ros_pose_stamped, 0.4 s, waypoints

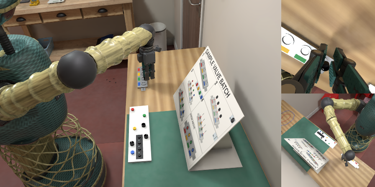R 658 143 62, -1 -5 -100, 48 -87 4, 16. Base. Camera 839 -838 766, -18 75 -64, 98 15 -10
pose: {position: {x: 0.6582, y: 0.1434, z: 0.0616}, orientation: {x: 0.968, y: 0.250, z: -0.013, w: 0.022}}
gripper: {position: 0.0162}
base: {forward: 0.0000, left: 0.0000, turn_left: 0.000}

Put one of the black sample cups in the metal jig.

pose: {position: {x: 0.6463, y: 0.1449, z: 0.0453}, orientation: {x: 0.974, y: 0.225, z: -0.018, w: 0.022}}
gripper: {position: 0.0000}
base: {forward: -0.0002, left: 0.0000, turn_left: 0.000}
